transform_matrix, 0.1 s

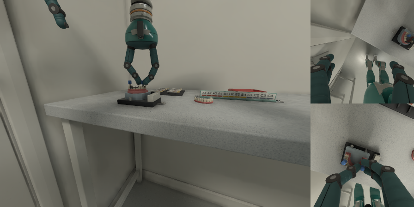R 510 -6 72, 0 0 -100, -5 -100 0, 2, tips 0 -11 146, 12 6 146, -12 10 147. L 452 231 192, 0 0 -100, 0 -100 0, 126, tips 0 75 145, 12 -74 147, -12 -74 147. Base. Camera 186 -10 78, 96 -10 -24, -11 -99 0
right matrix: 0.999 -0.055 0.001 0.510 -0.055 -0.998 0.004 -0.006 0.000 -0.004 -1.000 0.072; gripper: 0.002; thumb: 0.000 -0.011 0.146; index: 0.012 0.006 0.146; middle: -0.012 0.010 0.147
left matrix: 1.000 -0.002 0.001 0.452 -0.002 -1.000 0.001 0.231 0.001 -0.001 -1.000 0.192; gripper: 0.126; thumb: 0.000 0.075 0.145; index: 0.012 -0.074 0.147; middle: -0.012 -0.074 0.147
base: 0.000 0.000 0.000

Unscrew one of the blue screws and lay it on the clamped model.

right matrix: 0.969 0.248 -0.001 0.510 0.248 -0.969 0.004 -0.005 0.000 -0.004 -1.000 0.072; gripper: 0.000; thumb: 0.000 -0.006 0.144; middle: -0.012 0.006 0.145
